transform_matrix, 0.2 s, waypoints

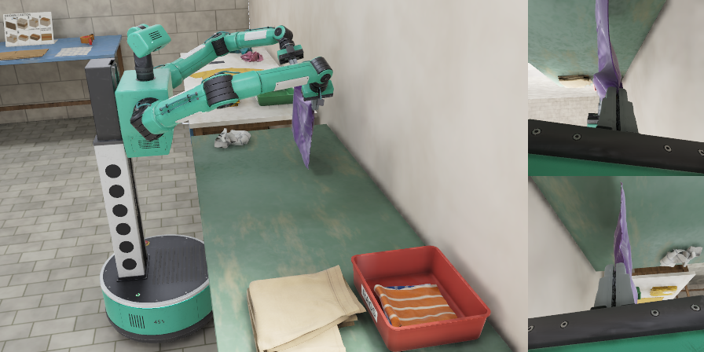R 708 -263 329, 5 56 -83, -100 -3 -9, 2. L 702 77 375, 17 -76 -63, 98 4 21, 2. Base. Camera 287 -2092 968, 10 89 -45, 99 -13 -3
right matrix: 0.077 -0.996 0.055 0.708 -0.828 -0.033 0.560 -0.263 -0.556 -0.088 -0.827 0.329; gripper: 0.002
left matrix: 0.128 0.978 0.166 0.702 0.652 0.043 -0.757 0.077 -0.747 0.205 -0.632 0.375; gripper: 0.002
base: 0.000 0.000 0.000

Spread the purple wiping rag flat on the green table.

right matrix: 0.090 -0.983 0.159 0.747 -0.951 -0.037 0.307 -0.278 -0.296 -0.179 -0.938 0.339
left matrix: 0.195 0.969 0.153 0.732 0.482 0.041 -0.875 0.073 -0.854 0.245 -0.459 0.355; gripper: 0.000
base: 0.000 0.000 -0.001
